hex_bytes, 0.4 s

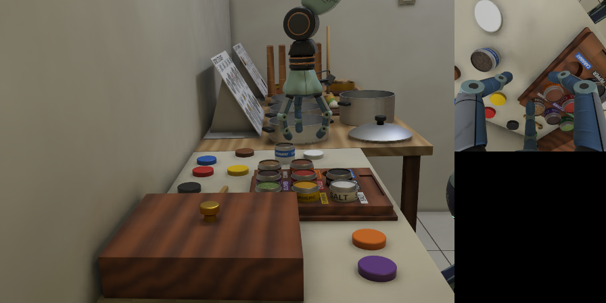R 168 259 1064, 0 100 -1, 4 -1 -100, 68, tips 0 -42 146, 36 21 147, -36 21 146. Base. Camera 367, -2 27 96, 100 6 0

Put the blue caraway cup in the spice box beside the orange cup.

6FC3E687B800800800859800800800800800800800800800800800800
